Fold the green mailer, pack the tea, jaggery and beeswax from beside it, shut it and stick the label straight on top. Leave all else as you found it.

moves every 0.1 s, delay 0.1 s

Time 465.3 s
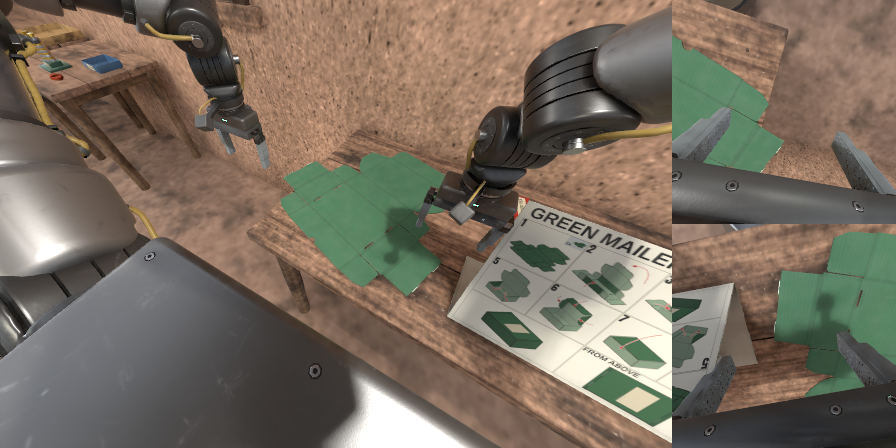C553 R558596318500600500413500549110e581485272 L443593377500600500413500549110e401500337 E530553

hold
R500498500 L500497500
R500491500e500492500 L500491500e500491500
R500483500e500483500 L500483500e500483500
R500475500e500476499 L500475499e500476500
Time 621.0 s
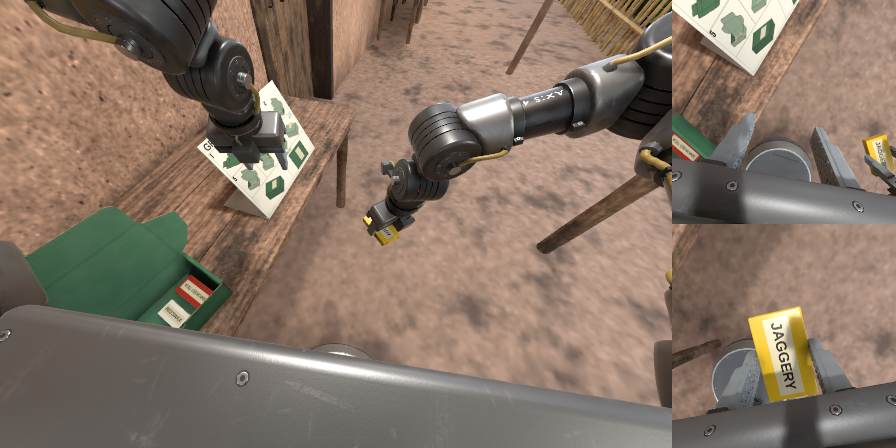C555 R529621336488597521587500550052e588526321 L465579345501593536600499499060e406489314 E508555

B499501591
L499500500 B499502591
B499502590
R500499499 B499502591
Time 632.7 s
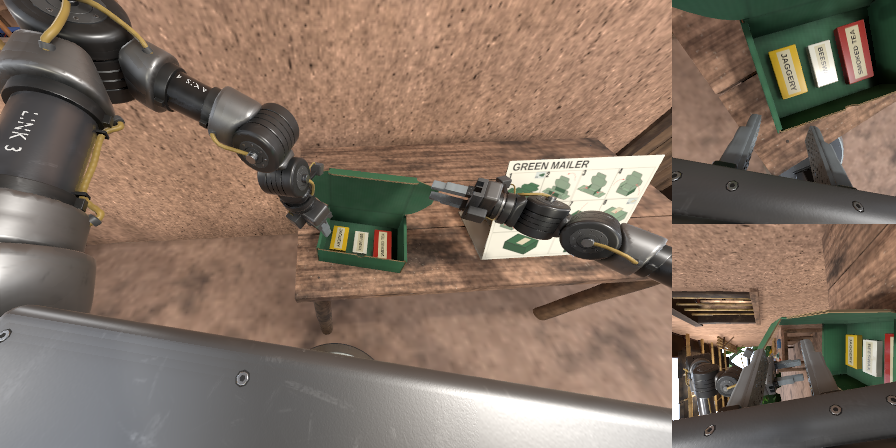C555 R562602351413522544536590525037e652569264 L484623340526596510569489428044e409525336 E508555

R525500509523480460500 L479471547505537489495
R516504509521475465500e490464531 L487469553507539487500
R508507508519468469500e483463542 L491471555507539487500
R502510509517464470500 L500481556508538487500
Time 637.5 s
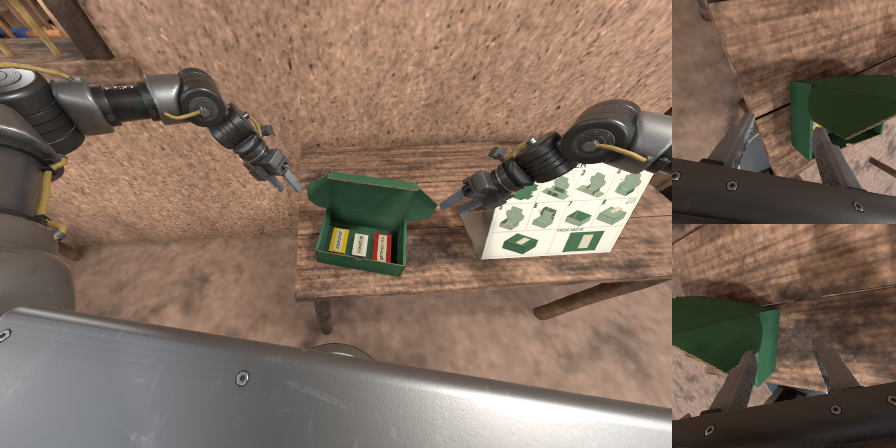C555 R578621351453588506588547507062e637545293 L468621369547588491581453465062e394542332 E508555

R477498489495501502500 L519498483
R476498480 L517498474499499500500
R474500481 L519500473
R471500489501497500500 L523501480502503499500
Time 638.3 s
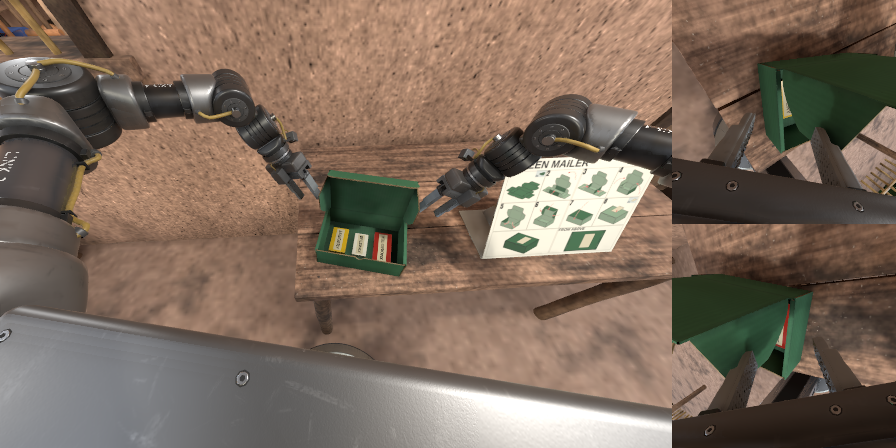C555 R560620349451587498583548529061e628544302 L485620361546587483569453446062e406541338 E508555

R488496521525446497500 L518496516524554495500
R488495518525445497500 L516495513524555494500
R487494513524446498500 L516494509523554494500
R486493510522447498500 L516493505522553494500
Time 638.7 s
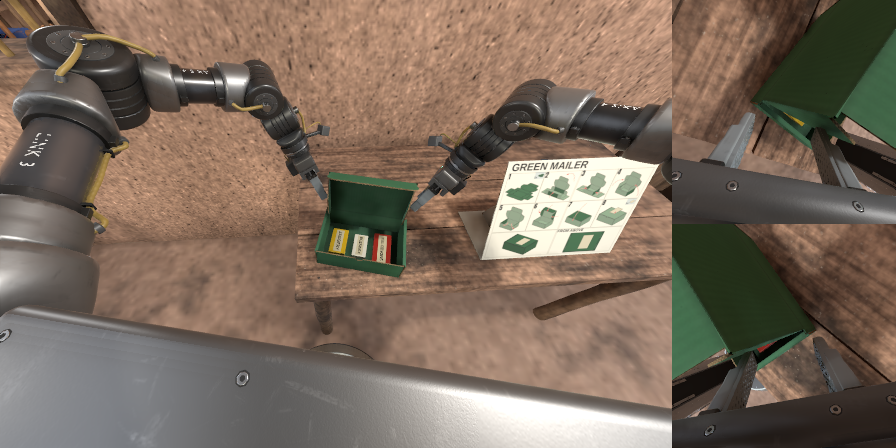C555 R555620356457590493538525589062e616537310 L492620367539590480507475403062e421533341 E508555

R485493505520449498500 L515493500520550495500
R487494502517457499500 L512494497516542496500
R492495500510473500500 L507496497509526498500
R497497500504490500500
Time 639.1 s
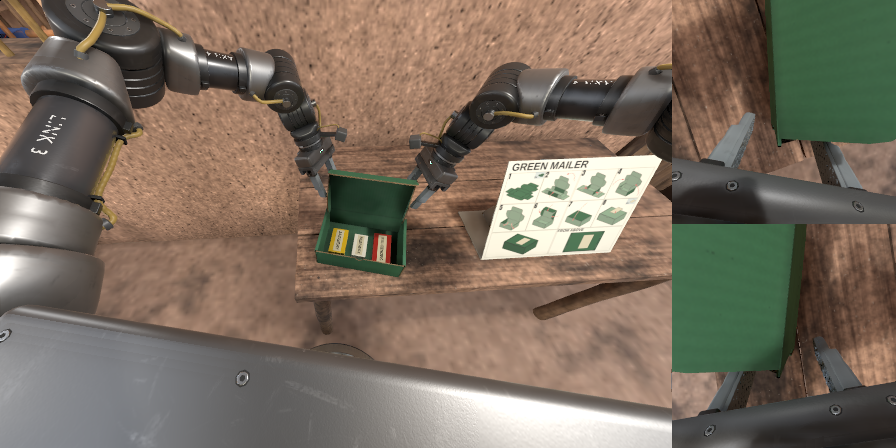C555 R550618358464593491476500597062e607530313 L497617367531593480446500416062e431526340 E508555

R500499500
hold
hold
R497503486506502499500e515497491 L499502488506501499500
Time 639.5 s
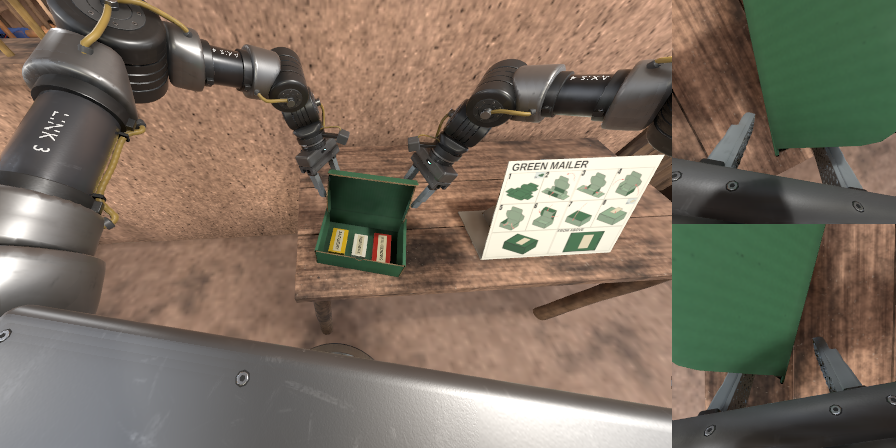C555 R550617358464593491472499596062e607529313 L497617367531593480443501418062e431526340 E508555

R495506473512503498500 L498505477513502497500
R495510469518502497500 L497509473518502496500
R495512477520501497500 L497512478520500496500e475498496
R496517481519500497500 L497518481518500496500
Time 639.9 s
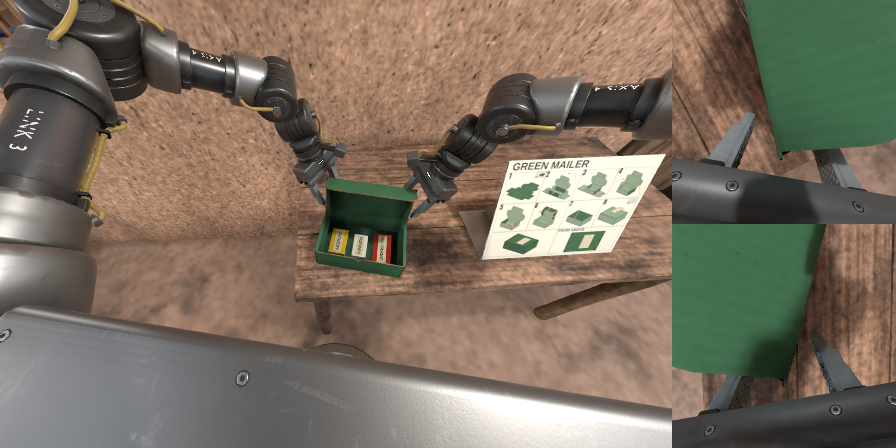C555 R548619350467594505474486596062e615528309 L497619360533594493442515420062e423525339 E508555

R497519484515500498500 L497520484515500497500
R498520484507500499500 L496520484507500498500
R498519483499500500500 L495519484499500500500
R500518484491500501500 L494518485490500502500
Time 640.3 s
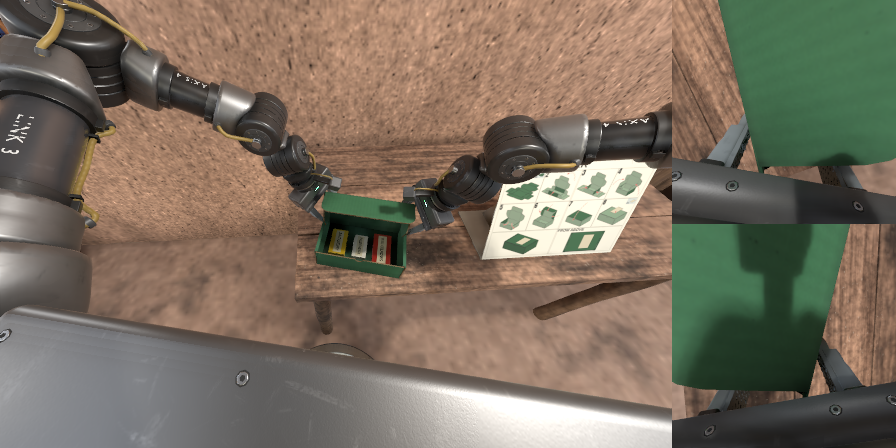C555 R547626343470592525474467591062e619533307 L495626353537592513443533425062e418527339 E508555

R501517486485500503500 L493517487485500503500
R503514490482500503500 L494513492483500504500
R503510494483500503500 L496510495483500504500
R502505498488500502500 L498505498488500503500
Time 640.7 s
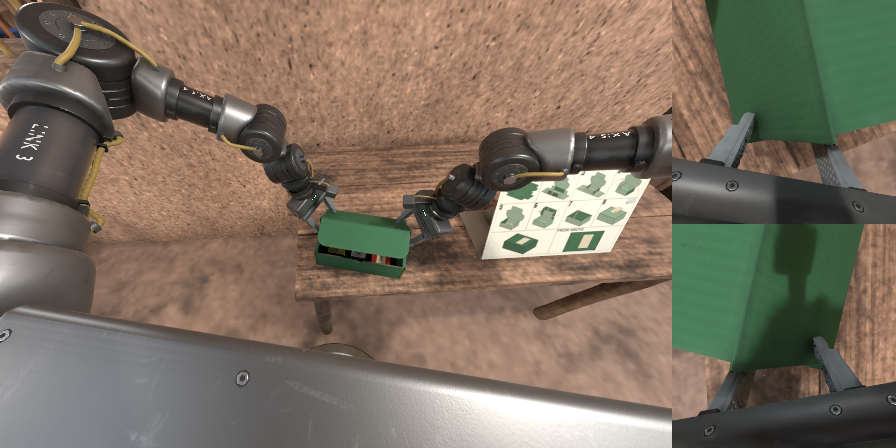C555 R547632337466594507474483595062e620538308 L493632348534594495442517421062e419533340 E508555

hold
R500501500
hold
hold
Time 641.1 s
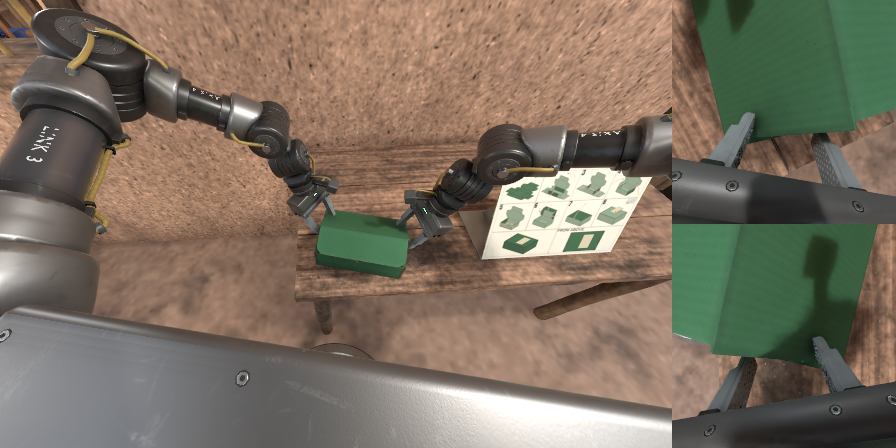C555 R548633337465594500474490596062e619538308 L493633347532594488441510420062e420533341 E508555

L486489499498494501491
L473478495496488501468
L470474484493479501500e464484487
L478481470491471502464e469489488
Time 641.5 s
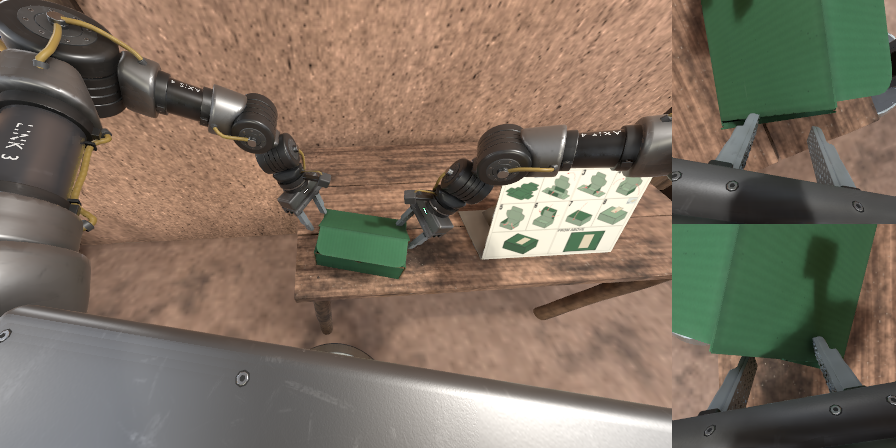C555 R548633337465594500475490596062e619538308 L485627345533594488454505411039e410529337 E508555

L493484462489465503500e480493492
L507485460487463503485e494494496
L520485460486463502500e510493501
L528486459486463502491
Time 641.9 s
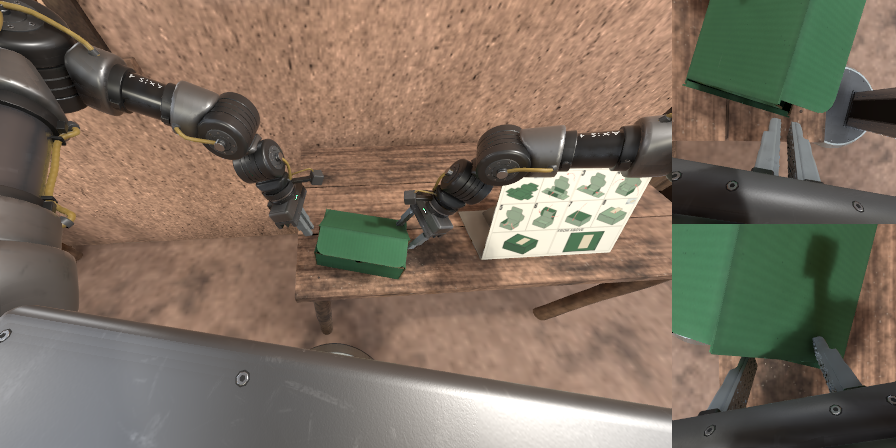C555 R548633337465594500474490596062e619538308 L486620329536593490502488401009e406526335 E508555

L534488460486463502500
L537491465486463502500
L544498476486464502500
L551505486487466502500e558503509
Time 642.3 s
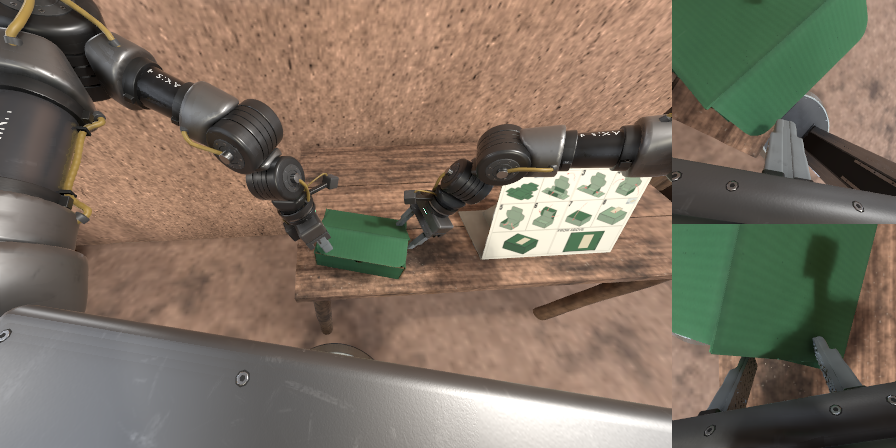C555 R548633337465594500474490596062e619538309 L501617316538592491550472418000e422524339 E508555

L557511494487467501500e560509507
L556513497488469501500e557512504
L537519504493479500500
L516523510500491499500
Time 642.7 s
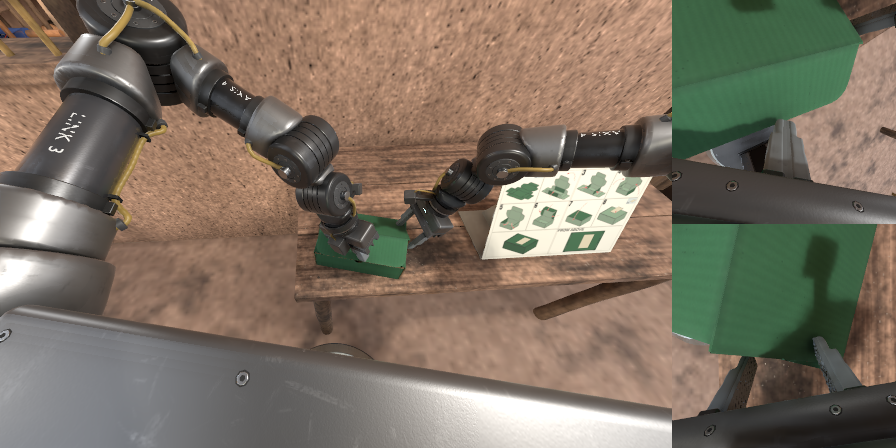C555 R547633337465594500474490596062e619538308 L519621314539592492576463447000e440527341 E508555

L502522513508498498500
L500516513513500497500
L502512513516500497500
L502511513515500497500
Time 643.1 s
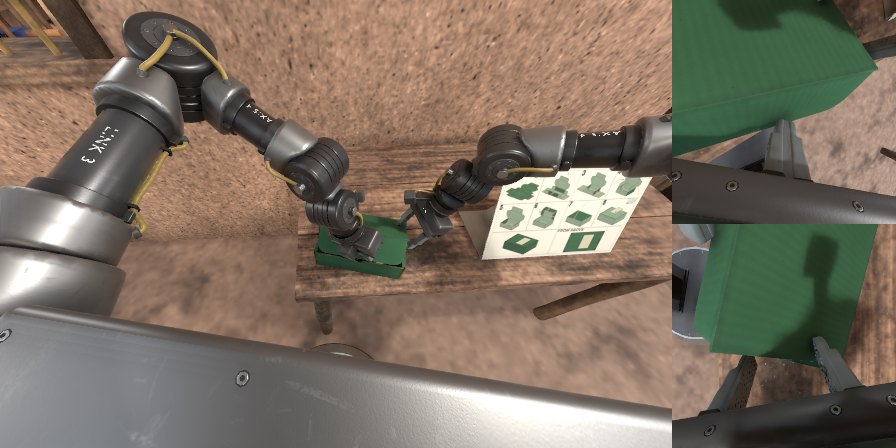C555 R548633337465594500475490596062e619538308 L522630319543590507577468445000e446535342 E508555

R500503498498500500500 L502512511513500498500
R500505496496500500500 L501515508511500498500
R499506496495501500500 L501516505508500499500
R499506496494500501500 L501514503
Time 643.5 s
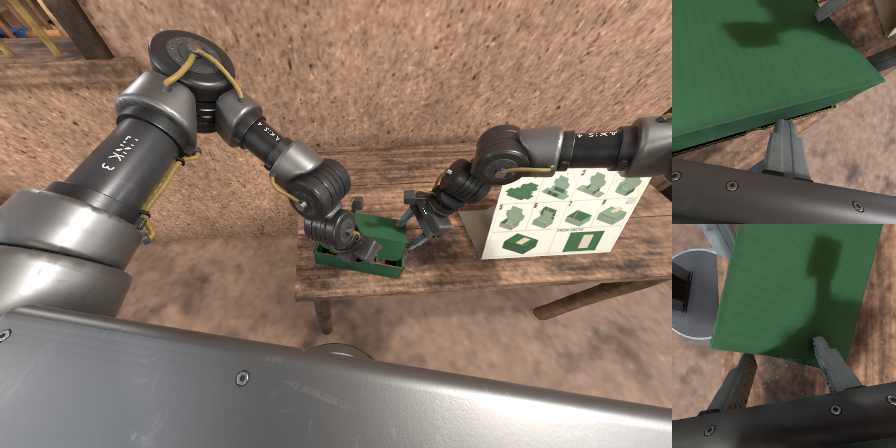C555 R547634336465594497475493597062e618539309 L523635322545587520576474440000e450541342 E508555

R499506496494500501500 L500511502502500500500
R499506496494500501500 L500510501
L500506501
hold
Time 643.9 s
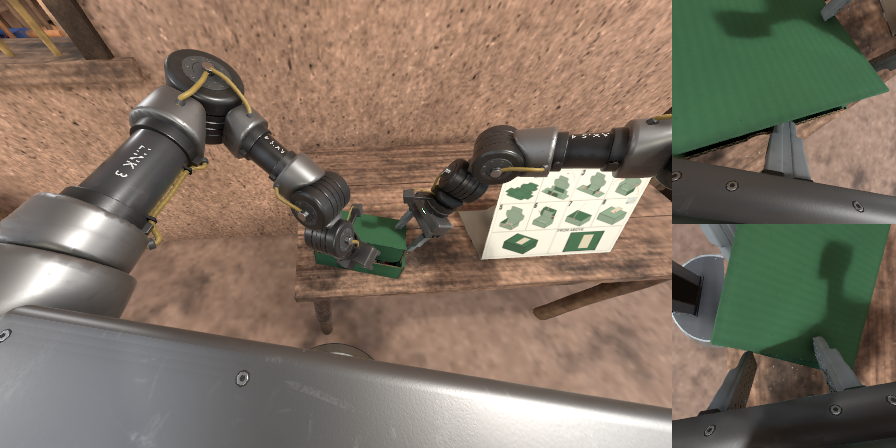C555 R547635335463593492475498597062e618540310 L523639322545587521576475440000e450544343 E508555

hold
hold
R499504498497500500500 L500499499e503495499
R497504498496501500500 L499499496
R497506497496501500500 L496497490
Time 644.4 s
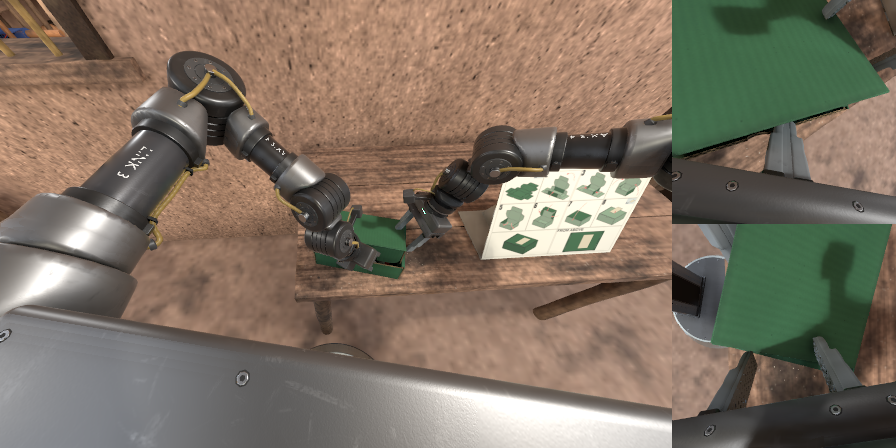C555 R547635335463593491476500597062e618541310 L522639322545587522576475440000e451545343 E508555

R497508496496501500500 L492494484
R498509496495500501500 L484489481
R498507497495500501500 L479487481
R498507497495499501500 L483490488
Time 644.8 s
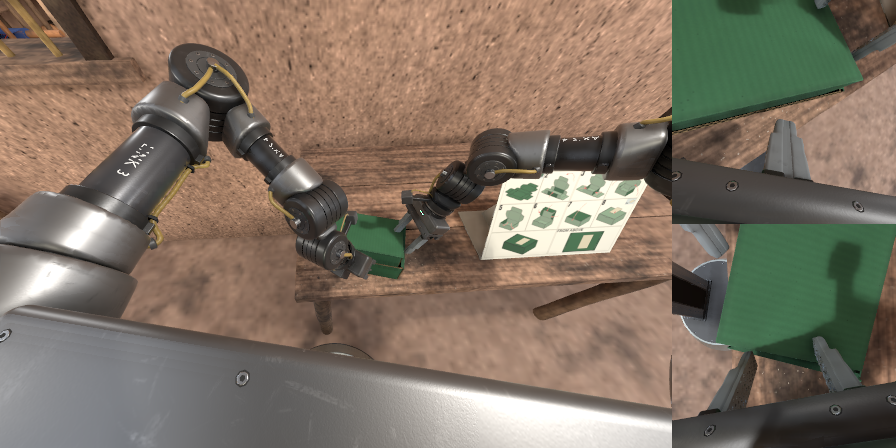C555 R546638334462592487477504597062e616543310 L517636314545586522576475440000e452541342 E508555

R498508497496499500500
R499509498496500500500
R499510498497500501500 L500500500
R499508499
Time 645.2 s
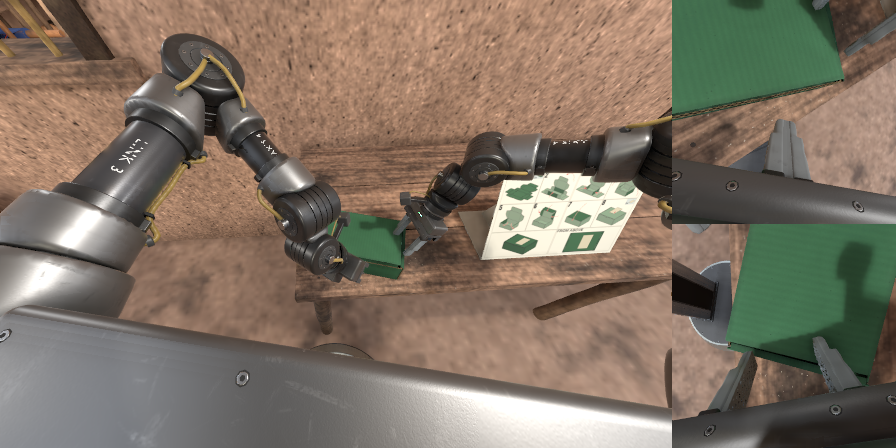C555 R546640334462591483477508597062e615545311 L515635313545586522576475440000e452540342 E508555

R499504499
R499494499 L500500500
R499486499
R499487500
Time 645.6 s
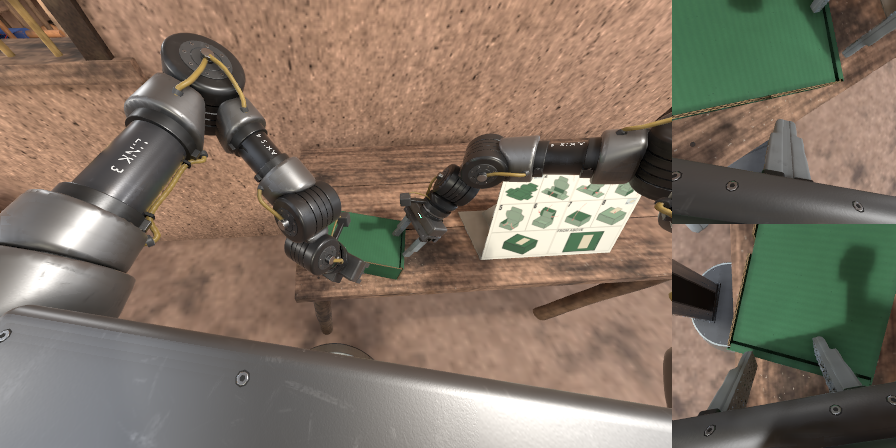C555 R546638333461591483477509597062e616544311 L515635313545587522576475440000e452539342 E508555

R500494499
hold
hold
hold
hold
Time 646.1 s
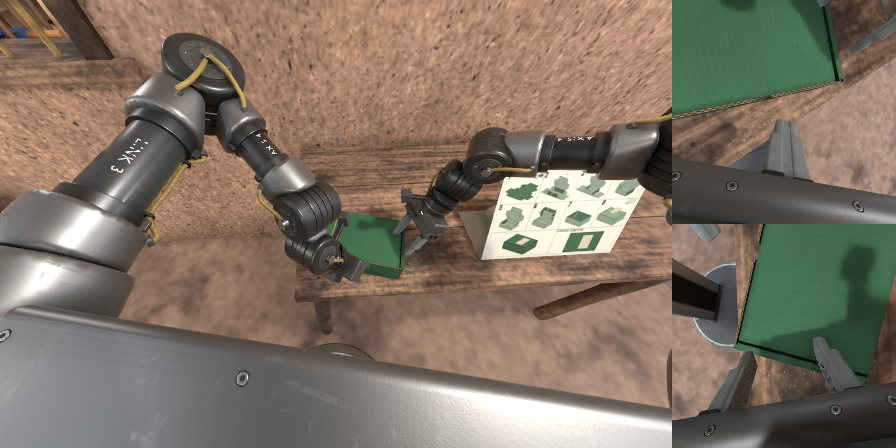C555 R546637333461590482477509597062e616543311 L515635313545587522576475440000e452539342 E508555

hold
R501500500 L501500499
hold
hold
hold
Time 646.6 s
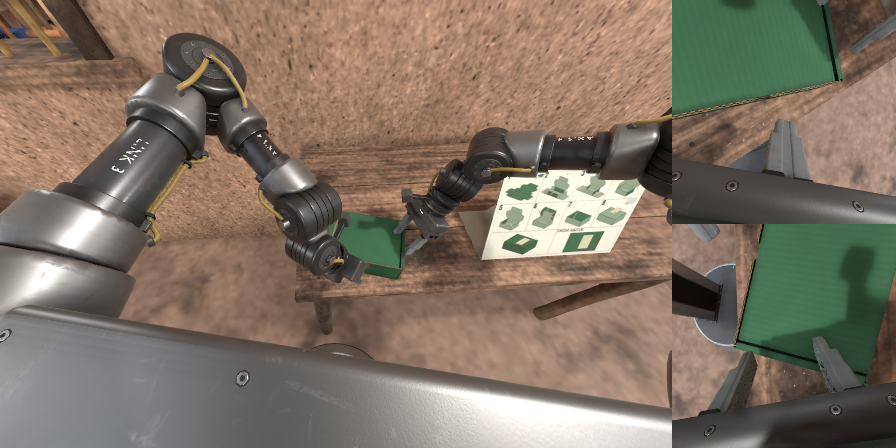C555 R546637333461590482477509597062e616543311 L515635313545587522576475440000e452539342 E508555

hold
R508490482500500500478 L489482502496492507523
R516480465500500500466e526483480 L477463505492483515536e523425479
R521473453500500500500 L471449506492477518500e518410470
R521473451 L470449505494476518500e507422467
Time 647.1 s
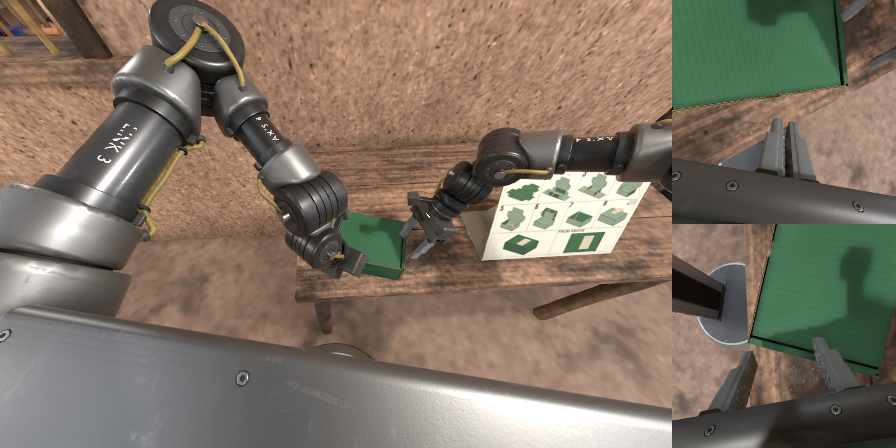C555 R550632325461591482477509597047e625538303 L510626314532593521586481453019e458517335 E508555

R520473452 L468447508497475516500
R517475457 L469450509500476513500
R511484471 L479466506501484508500
R505493487 L491485502500493504500
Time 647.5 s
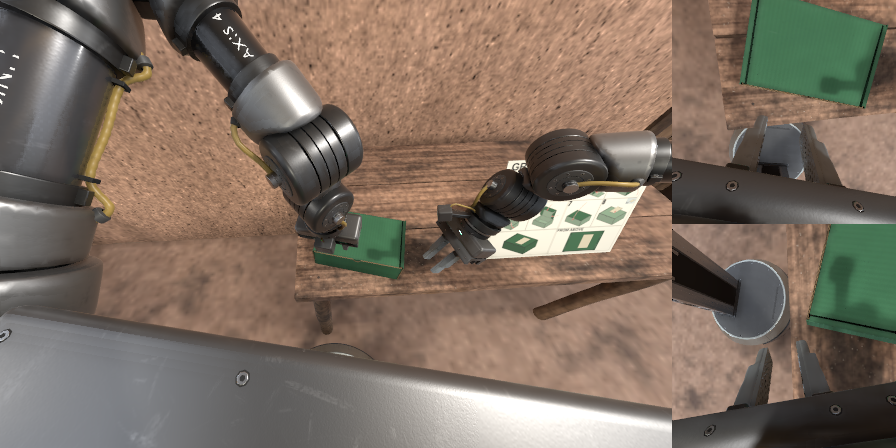C555 R558621307461591483477509597028e636532292 L498605317506597524599498483036e457494323 E508555

L499498500
hold
hold
hold
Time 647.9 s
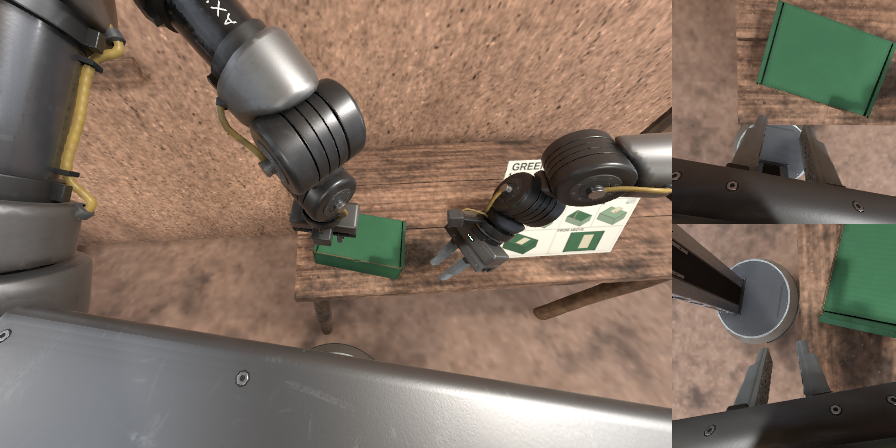C555 R558621305461590482477509597028e636532291 L497604317504597524599500486036e456494323 E508555

hold
R501500499
L500500500
hold
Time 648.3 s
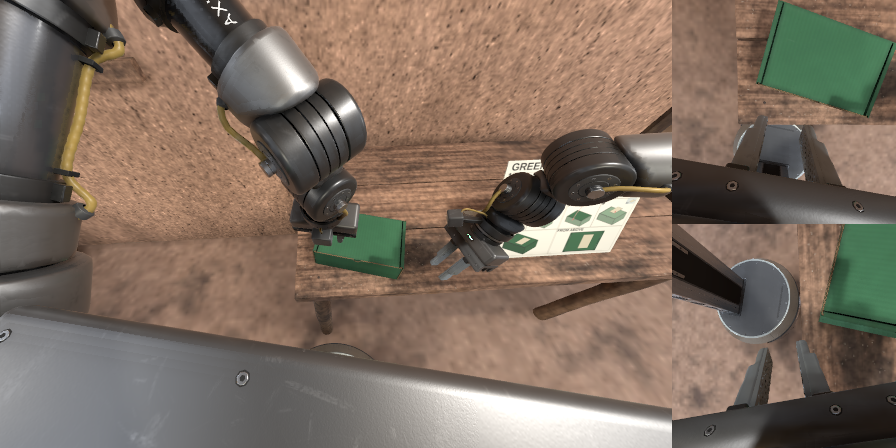C555 R559621305461590482477509597028e636532292 L497604317503597524599500486036e456494323 E508555

hold
hold
B500500498
B500500492
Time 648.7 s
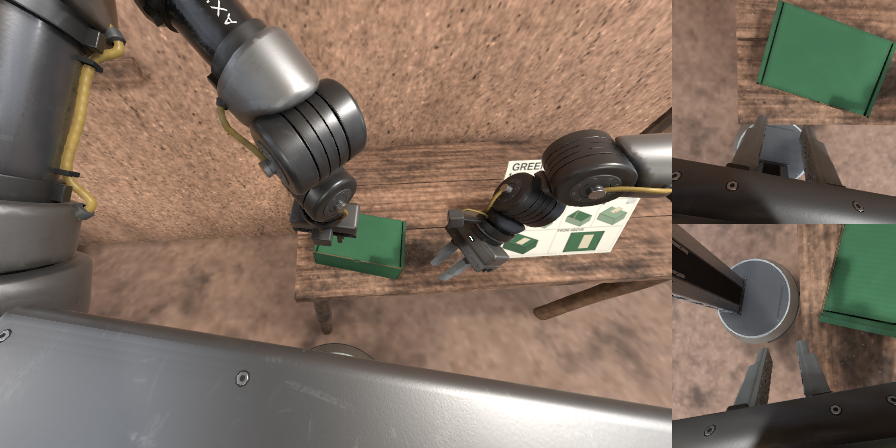C555 R559621305461590482477509597028e636532292 L497604317503597524599500486036e457494323 E508555

B500500483
R500500499 B500500472
B500500463
R501500499 L502500499 B500500455
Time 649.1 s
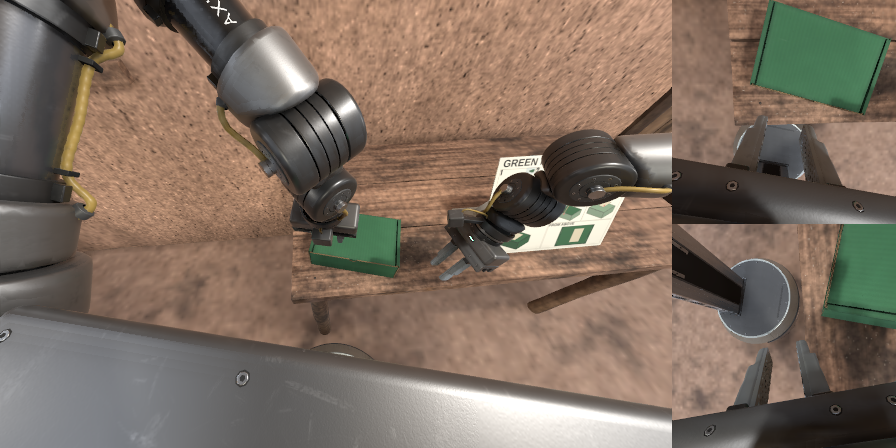C555 R559621305462591482477509597028e637532290 L497604317504597524599500486036e458494323 E508555

R501500499 B500500447
B500500440
B500500433
B500500428
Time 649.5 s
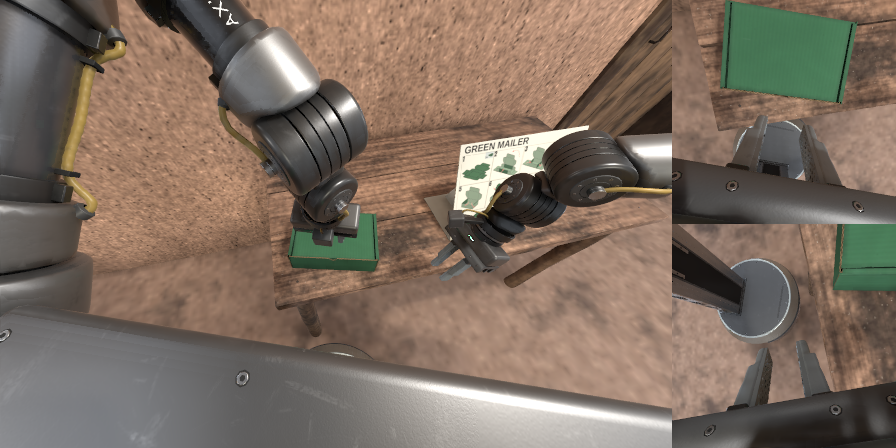C555 R559621305462591482477509597028e636532291 L497604317504597524599500486036e457494323 E508555

R501499499 B500500423
L500499500 B500500418
B500500415
B500500415
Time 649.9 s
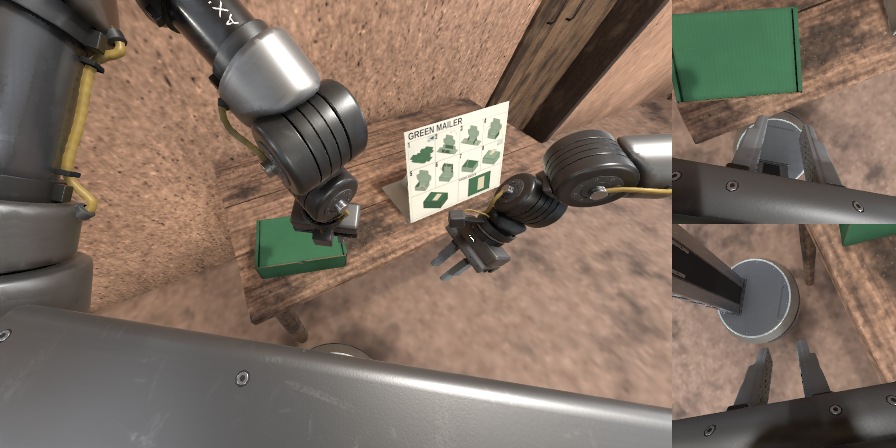C555 R559621305461590482477509597028e639532287 L497604317503597524599500486036e460494324 E508555

B500500413
B500500414
B500500414
B500500417
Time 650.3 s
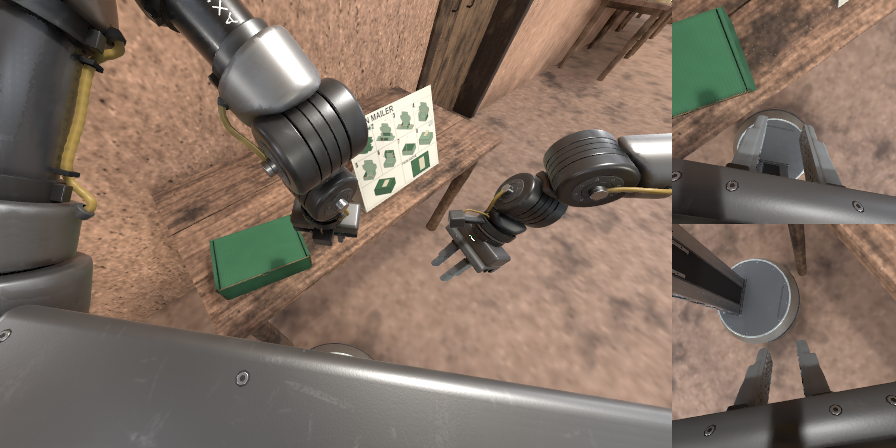C555 R559621305461590482477509597028e639532287 L497604317503597524599500486036e460494324 E508555

B500500421
B500500424
R499500500 B500500430
B500500438
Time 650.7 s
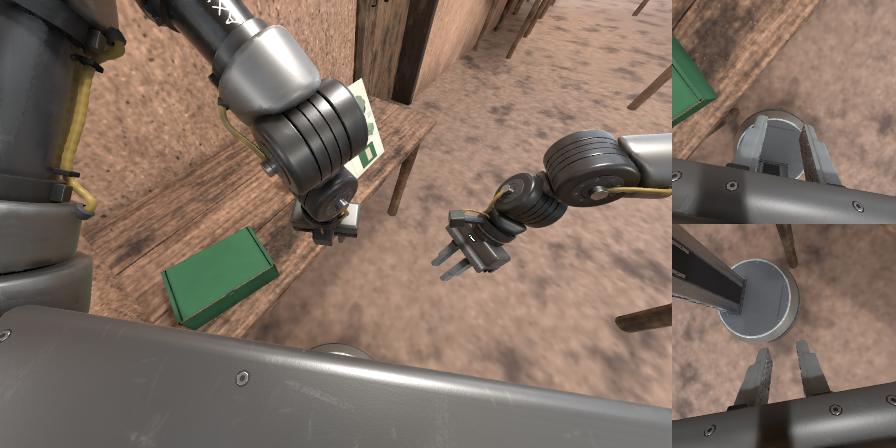C555 R559621305461590482477509597028e638532288 L497604317503597524599500486036e459494324 E508555

B500500444
B500500452
R499500500 B500500460
L499500500 B500500469
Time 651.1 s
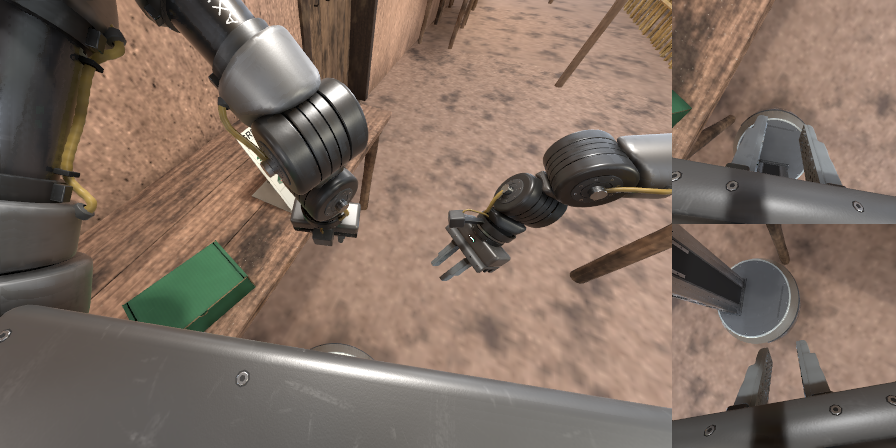C555 R559621305461590482477509597028e637532290 L497604317503597524599500486036e458494323 E508555

B500500478
B500500488
R498500501 L498500500 B502500496
B508500500
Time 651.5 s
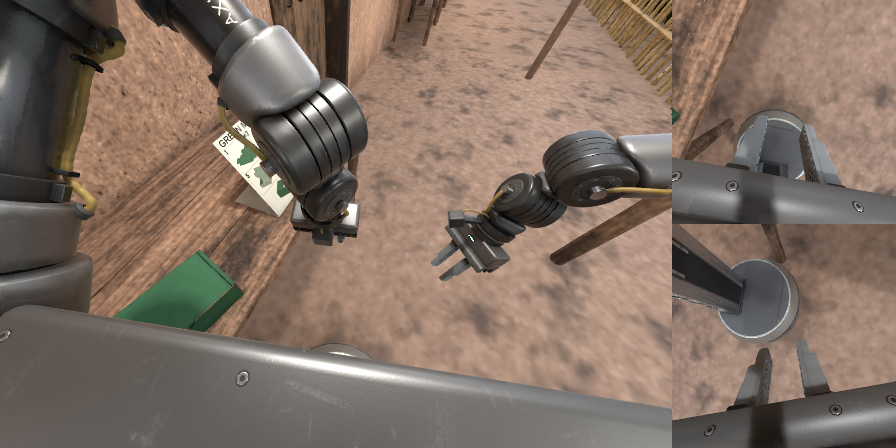C555 R559621305461590482477509597028e636532292 L497604317503597524599500486036e456494323 E508555

R499500501 B518500501
B530500501
B540500500
B549500500
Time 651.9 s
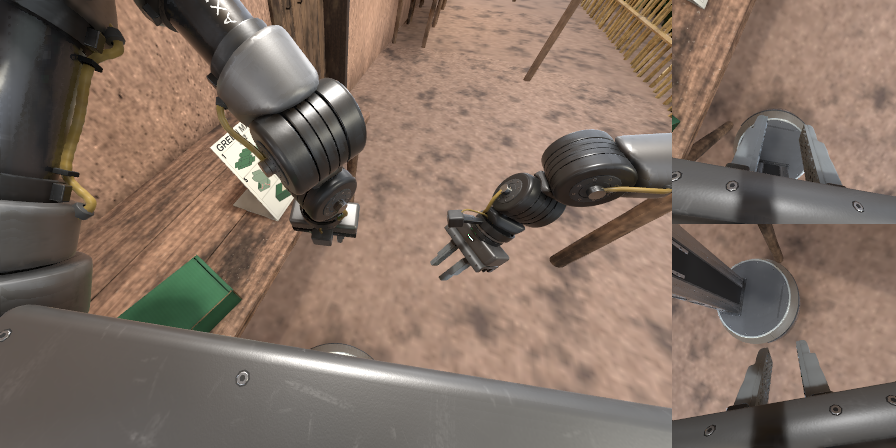C555 R559621306462591482477509597028e637532293 L497603318504597524599500486036e457494324 E508555

B556500500
B563500500
B566500500
B571500500
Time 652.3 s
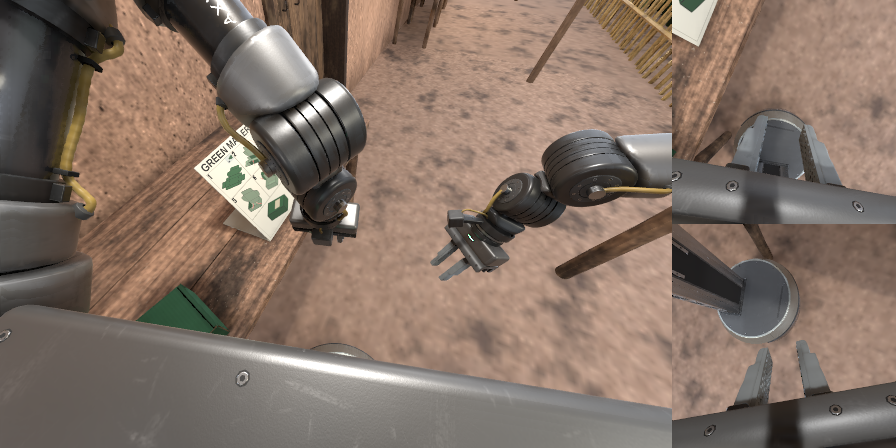C555 R559621305462591482477509597028e637532296 L497604317504597524599500486036e457494327 E508555

B571500500
B573500500
B570500500
B567500500
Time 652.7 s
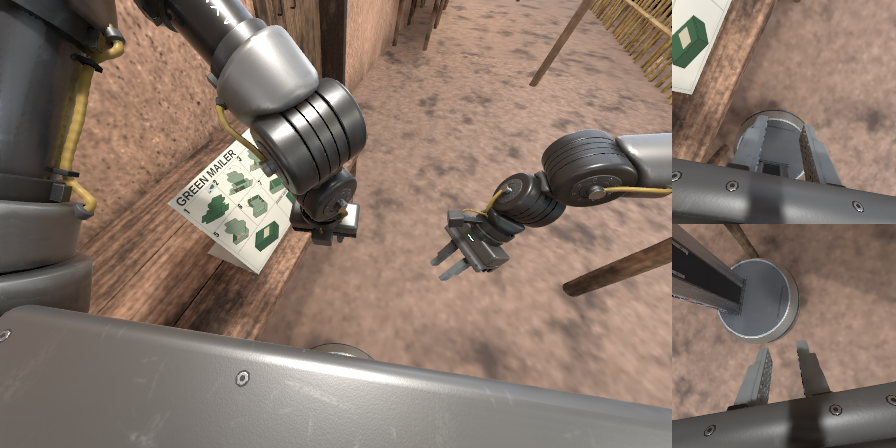C555 R559621305461590482477509597028e637532295 L497604317503597524599500486036e457493326 E508555

L500500499 B561500500
B554500500
B547500500
B538500500
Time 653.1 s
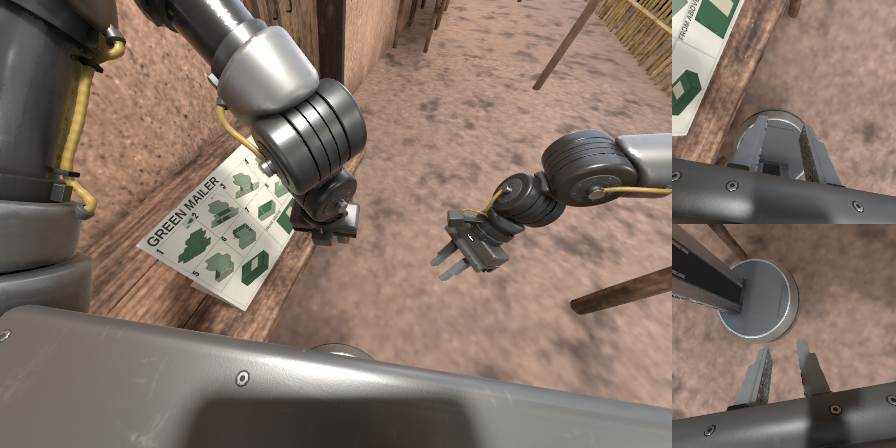C555 R559621305461590482477510597028e636532293 L497604317503597524599500486036e457494324 E508555

B529500500
B518500500
B507500501
B501500506
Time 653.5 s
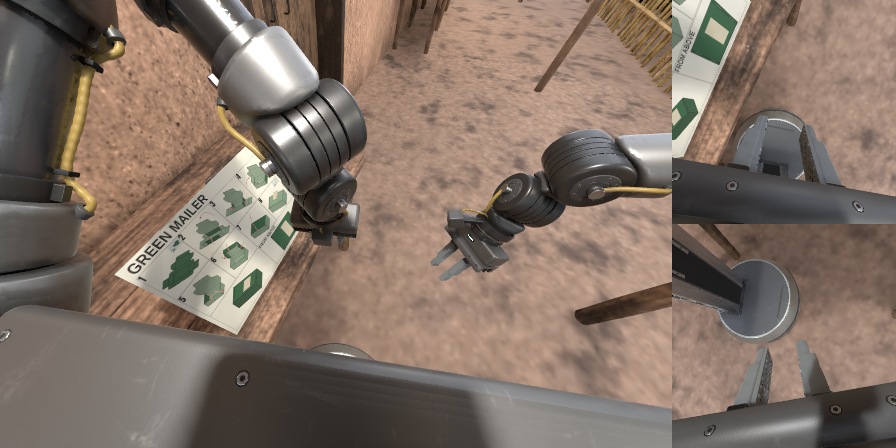C555 R559621305461590482477510597028e636532291 L497604317503597523599500486036e456494322 E508555

B499500514
B499500525
R499500502 B500500536
B500500546
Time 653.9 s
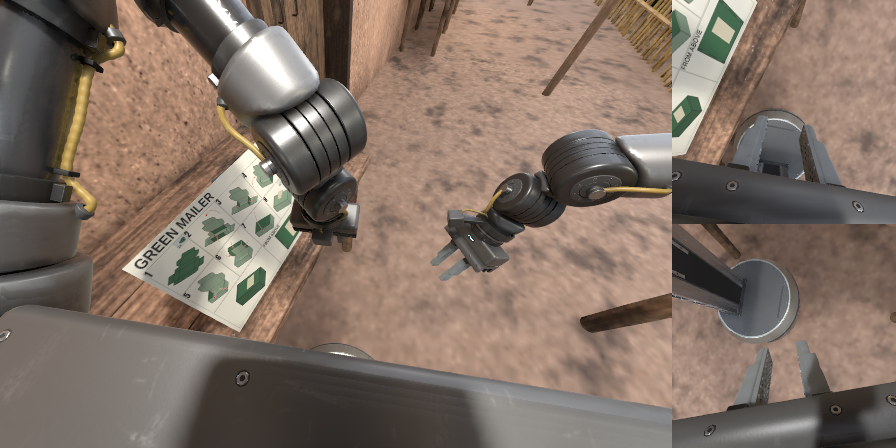C555 R559621305461590482477509597028e635532294 L497604317503597524599500486036e455494323 E508555

L498500500 B500500554
B500500562
R498499499 B500500569
L499500500 B500500574
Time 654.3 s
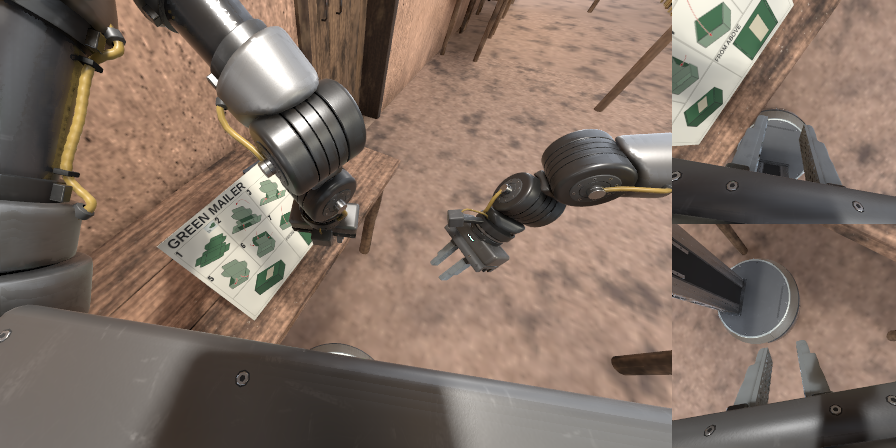C555 R559621305461590482477509597028e634532296 L497604317503597524599500486036e454494322 E508555

R499500501 B500500579
B500500581
B500500584
B500500586
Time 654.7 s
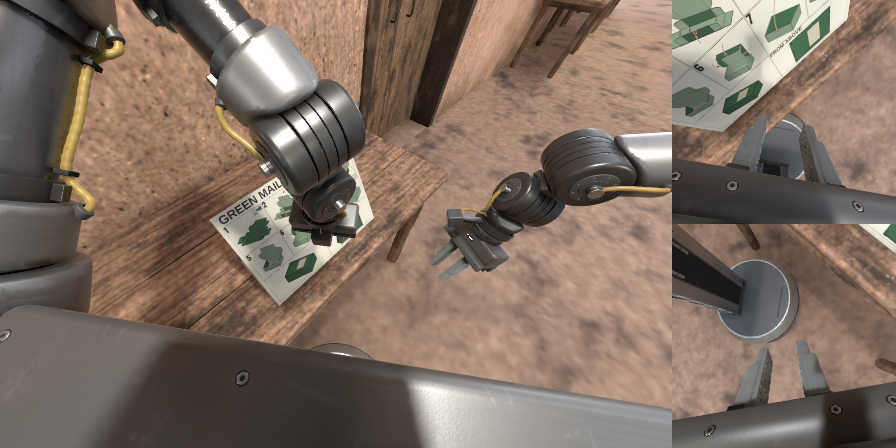C555 R558621305461590482477509597028e634532296 L497604317503597524599500486036e453494321 E508555

B500500586
B500500584
B500500581
B500500577
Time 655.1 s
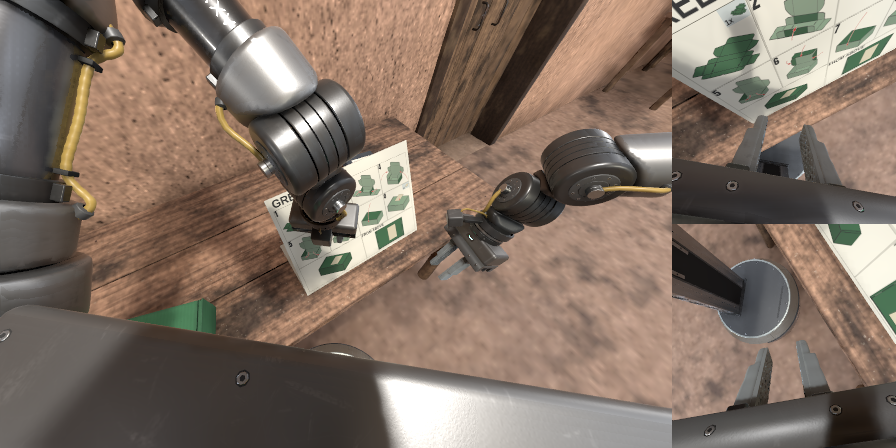C555 R558621305461590482477509597028e636532292 L497604317504597524599500486036e456494323 E508555

B500500570
B500500565
B500500556
B500500549
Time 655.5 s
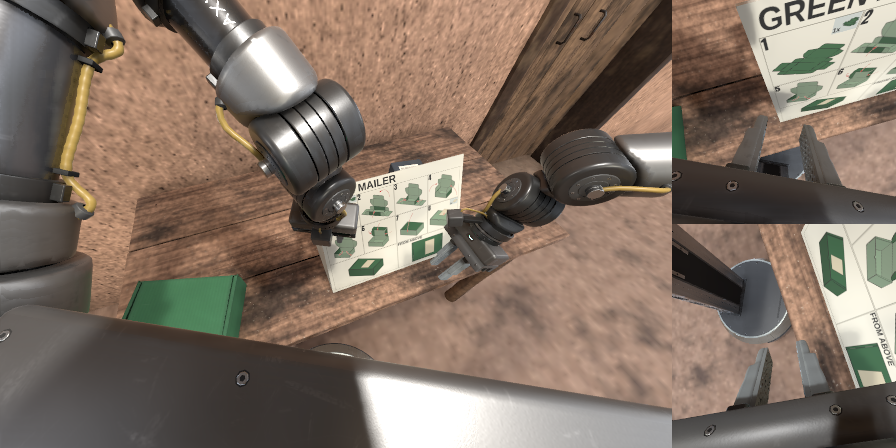C555 R558621305462591482477509597028e635532295 L497604317504597524599500486036e455494322 E508555

B500500539
R501500499 B500500529
L501499500 B500500520
hold
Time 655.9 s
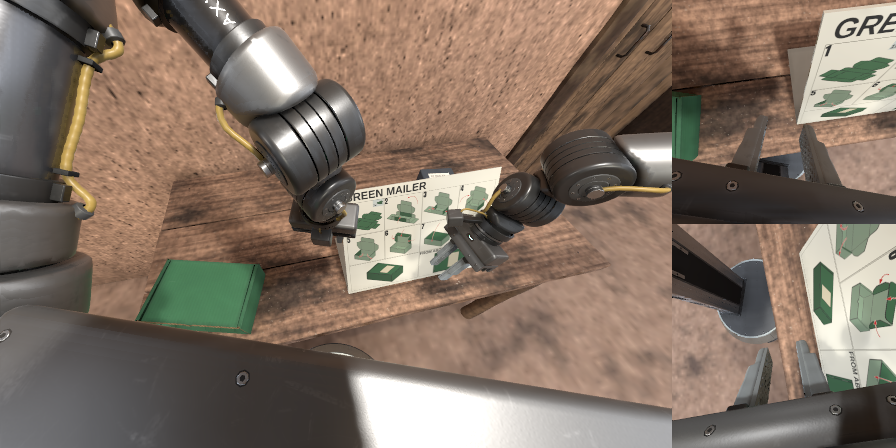C555 R559621305462591482477509597028e636532292 L497604317504597524599500486036e456494323 E508555

R501500499 L502500500
hold
hold
hold
